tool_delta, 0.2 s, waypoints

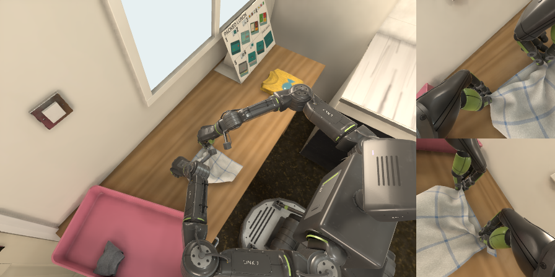R -15 947 496, -1 100 0, -100 -1 3, 0, tips 14 40 125, 23 49 125, 5 49 126, -13 47 122, -28 49 109. L -107 945 373, 0 100 1, 77 1 -64, 0, tips 15 -40 125, 22 -52 126, 4 -49 126, -13 -48 122, -28 -48 109. Base. Camera 980, -1 87 49, 100 1 0

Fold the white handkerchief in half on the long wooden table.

R490513508499499495501t505532485i496482492m500489494l500500500 L499484508501500499501t504469485i497518492m501509495r500500500l500499500 B500500500
